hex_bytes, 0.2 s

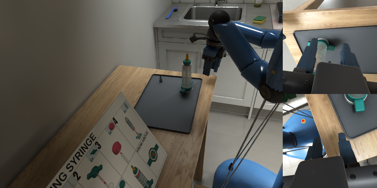R 303 618 1044, -32 81 -49, -84 0 54, 34. L 248 525 888, -6 99 13, -59 7 -80, 47. Base. Camera 696, -5 58 81, 100 9 0

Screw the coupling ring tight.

done
